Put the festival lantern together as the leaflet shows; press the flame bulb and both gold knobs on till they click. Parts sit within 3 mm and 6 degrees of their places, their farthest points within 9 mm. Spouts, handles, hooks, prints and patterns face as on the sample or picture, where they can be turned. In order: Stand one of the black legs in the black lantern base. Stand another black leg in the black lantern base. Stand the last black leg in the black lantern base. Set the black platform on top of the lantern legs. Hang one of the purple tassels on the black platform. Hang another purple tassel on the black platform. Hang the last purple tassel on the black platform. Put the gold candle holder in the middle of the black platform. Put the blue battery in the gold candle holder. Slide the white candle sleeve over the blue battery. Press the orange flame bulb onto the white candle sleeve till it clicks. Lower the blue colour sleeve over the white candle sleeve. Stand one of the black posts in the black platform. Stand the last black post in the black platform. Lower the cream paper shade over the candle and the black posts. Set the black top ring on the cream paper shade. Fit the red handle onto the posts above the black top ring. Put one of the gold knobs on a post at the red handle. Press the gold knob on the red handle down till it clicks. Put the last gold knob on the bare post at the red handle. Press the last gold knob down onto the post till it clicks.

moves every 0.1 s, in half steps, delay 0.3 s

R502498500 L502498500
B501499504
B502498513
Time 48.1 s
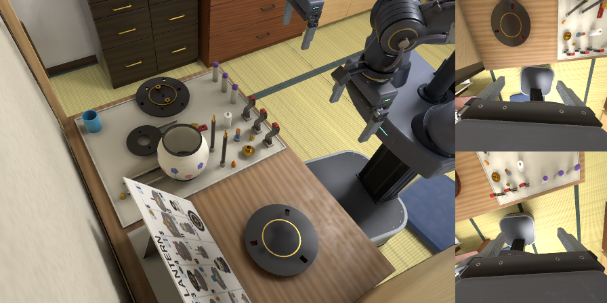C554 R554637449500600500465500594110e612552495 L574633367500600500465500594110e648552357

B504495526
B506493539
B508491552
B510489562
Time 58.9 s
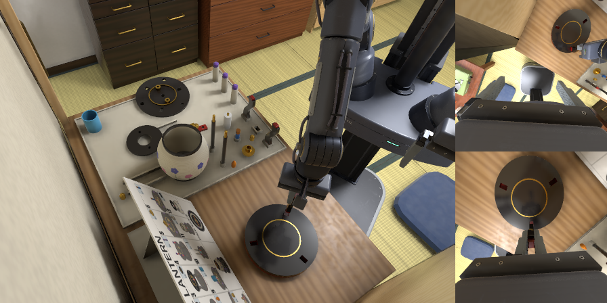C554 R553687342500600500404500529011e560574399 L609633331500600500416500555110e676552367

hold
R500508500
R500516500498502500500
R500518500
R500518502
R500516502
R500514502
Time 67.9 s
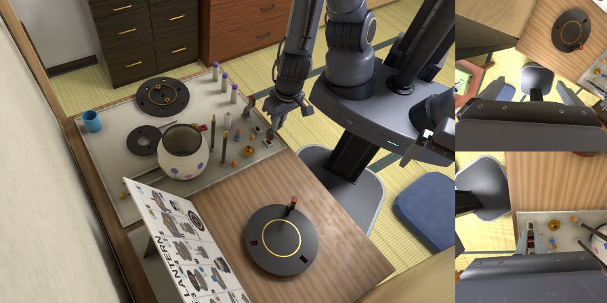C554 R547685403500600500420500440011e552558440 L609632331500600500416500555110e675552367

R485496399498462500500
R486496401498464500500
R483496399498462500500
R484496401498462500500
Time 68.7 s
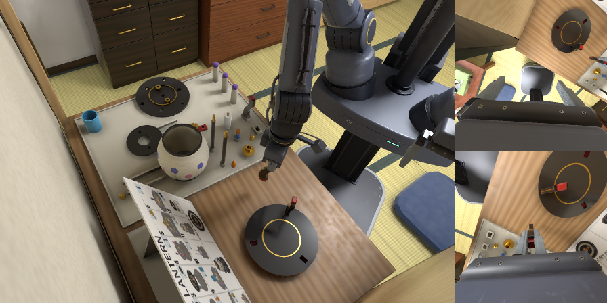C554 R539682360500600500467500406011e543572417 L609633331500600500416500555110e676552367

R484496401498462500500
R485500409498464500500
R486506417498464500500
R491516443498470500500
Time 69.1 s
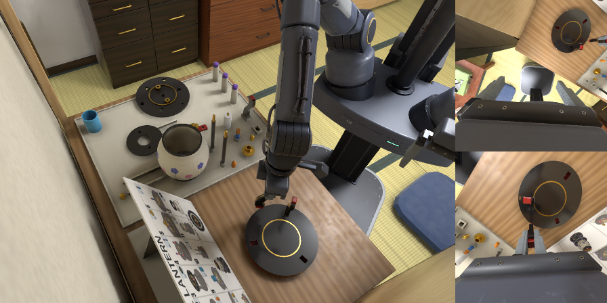C554 R536681342500600500491500400011e541580408 L609633331500600500416500555110e676552367

R495526468498478502500
R498524490498486502500
R500514498
R500506502500498500500
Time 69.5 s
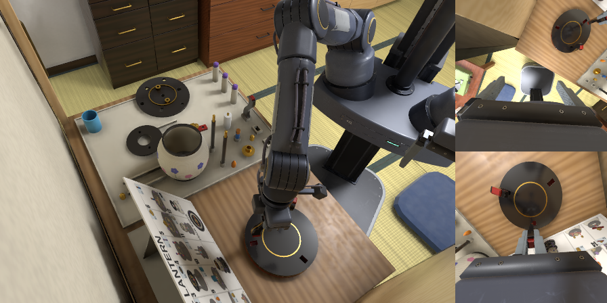C554 R533684324500600500518500402011e542594395 L609633330500600500416500555110e676552367

hold
hold
hold
hold
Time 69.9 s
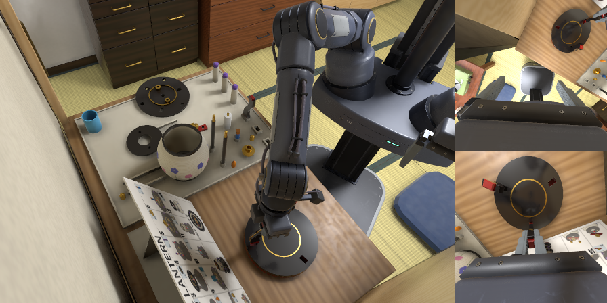C554 R533687323500600500523500403011e542596394 L609633331500600500416500555110e676552367

hold
hold
R501498504
hold
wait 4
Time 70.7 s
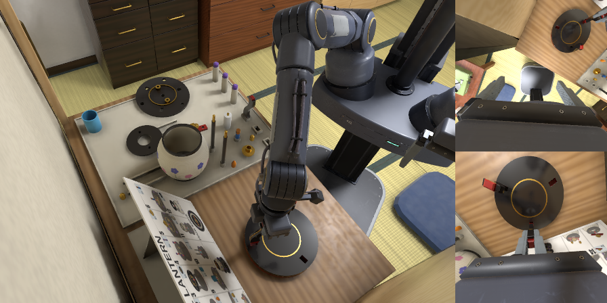C554 R533687323500600500523500403011e541596395 L609633331500600500416500555110e676552367

hold
R502506502
R502514502
R500518502
R500518502
R500516502
R500512502
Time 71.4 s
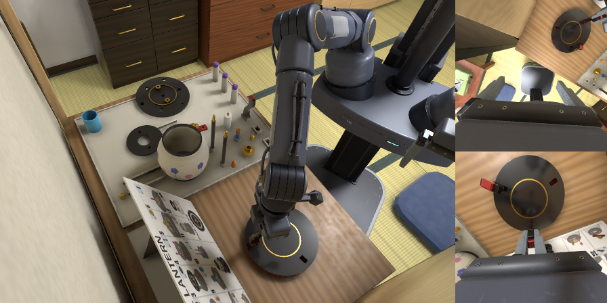C554 R533690323500600500523500403011e541597394 L609633331500600500416500555110e676552367

R500512502
hold
hold
hold
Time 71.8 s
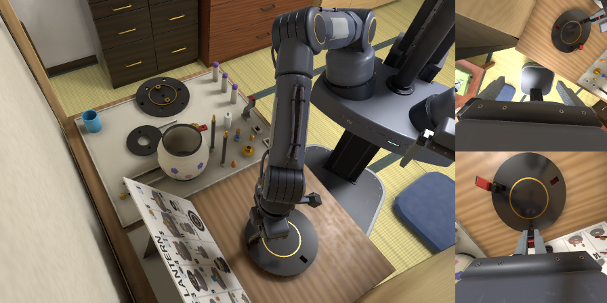C554 R533691323500600500523500403011e541598394 L610632331500600500416500555110e676552367

R500516502
R499526504
R499532504
R497536505
R497530505
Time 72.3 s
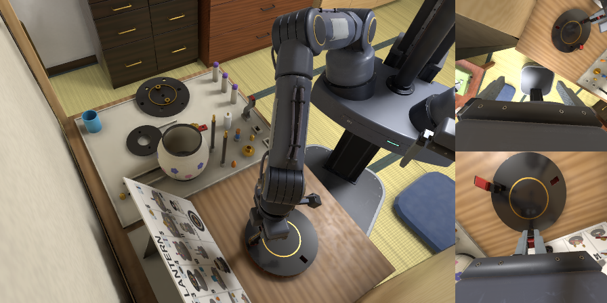C554 R533692323499600500523500403011e541599393 L610632331500600500416500555110e675552367

hold
R499522504
R499516504
R501510504
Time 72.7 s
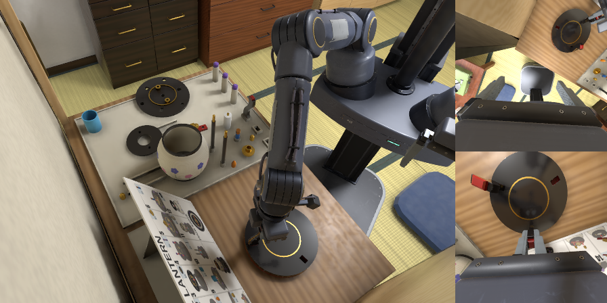C554 R533693323500600500523500403011e541600393 L610633331500600500416500555110e675552366

R500506502
R500504502
hold
hold
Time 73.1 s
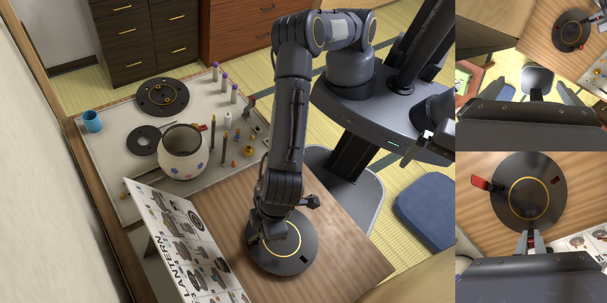C554 R533693323500600500523500403011e541599393 L609633330500600500416500555110e675552367

R501504504500500500510
R500504502500500500508
hold
hold
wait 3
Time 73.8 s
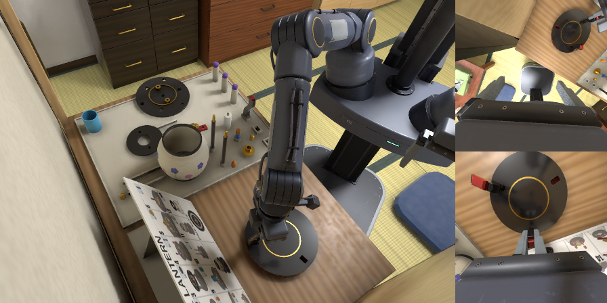C554 R533694323500600500523500403021e541600393 L609633331500600500416500555110e676552367

hold
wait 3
R500482502
R501462504
R501436504498504500500
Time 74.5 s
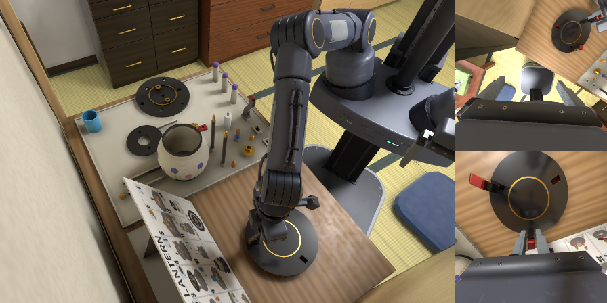C554 R533694323500600500523500403019e541599393 L609633331500600500416500555110e676552367

R502424512500508502500
R499430543501520504500
R499454577499530504510
R497476602499536504500
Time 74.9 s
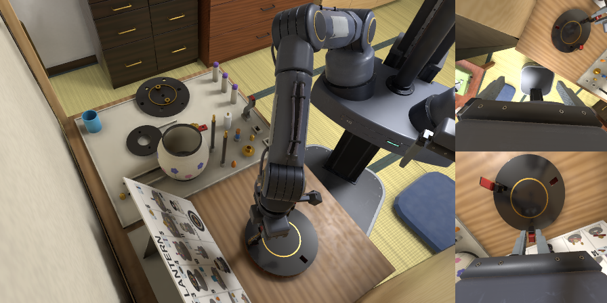C554 R533685324500600499521500402019e542593396 L609633331500600500416500555110e676552367

R496490612501536506500
R495496616501534506500
R497496616501532506500
R499496614503532504500
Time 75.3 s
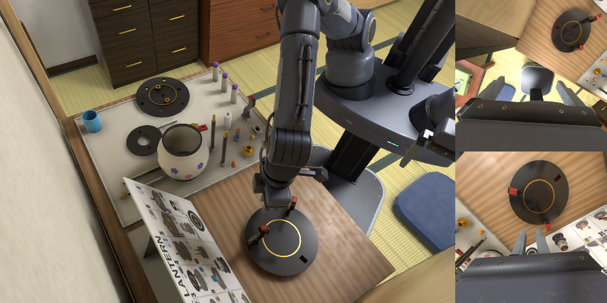C554 R532676340496600499500499400025e542577410 L609633331500600500416500555110e676552367

R499496616503534504500
R497496616503534506500
R497496616503532506500
R497496614503532506500
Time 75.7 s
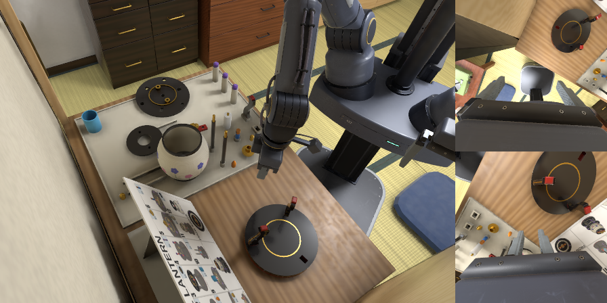C554 R531676364492600501476500403029e545566425 L609633331500600500416500555110e676552367

R497496614503534506500
R497494618505534505500
R499496616505532503500
R499496614505532503500
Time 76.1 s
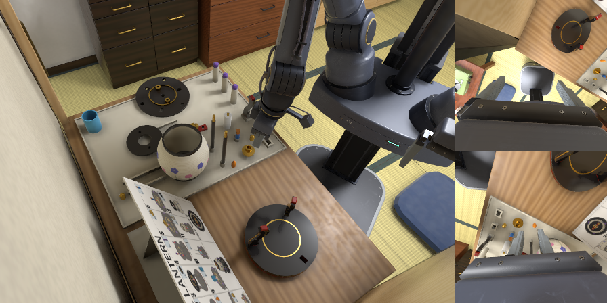C554 R530675388489599505453499412029e550559439 L609633331500600500416500555110e675552367

R499496614505532503500
R499498614505534503500
R499502606505532503500
R499516581505528503500
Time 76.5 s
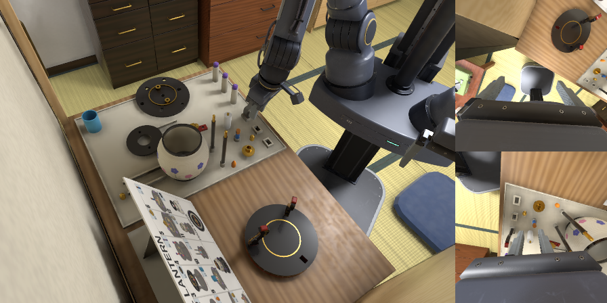C554 R530674413488599511433500426029e557554453 L609633331500600500416500555110e675552367

R500526549505522503500
R502526524504514501500
R502518510502508502500
hold
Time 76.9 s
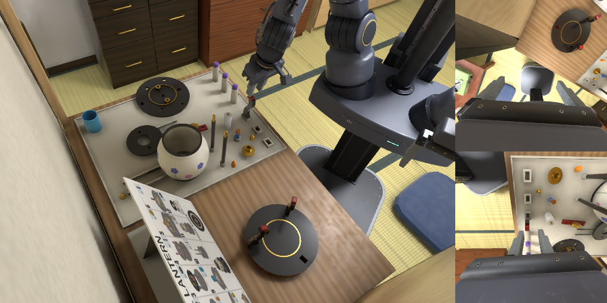C554 R529677432489598515418500442029e559554458 L609632331500600500416500555110e675552367

R502500500
hold
hold
hold
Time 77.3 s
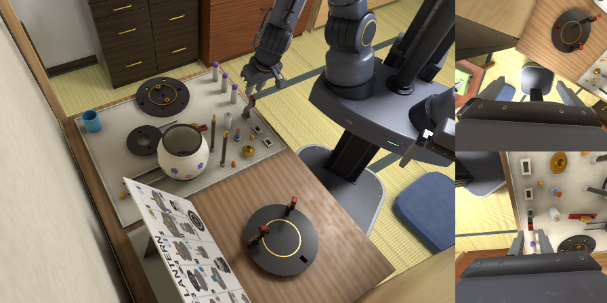C554 R529680434489598517415500447029e557554456 L609633331500600500416500555110e675552367

hold
R502500500
hold
hold
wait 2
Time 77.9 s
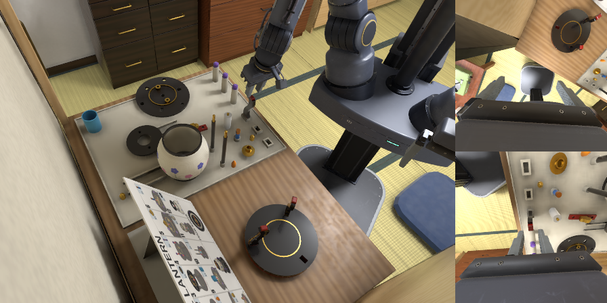C554 R529680434489598518415500447029e557554456 L609633331500600500416500555110e675552367

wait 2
R502514502
R502532502
R502548500
R502552500
R502542502
R502528502
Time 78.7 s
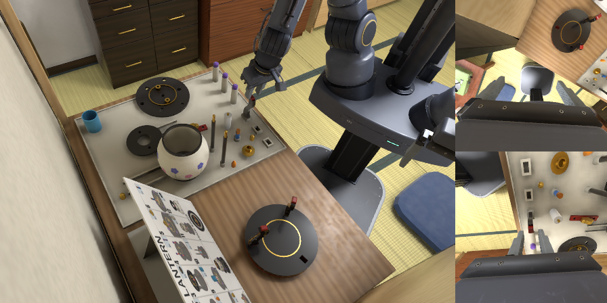C554 R529683434489598518415500447029e554556453 L609633331500600500416500555110e675552367

R502514502
hold
hold
R502498500500500500471
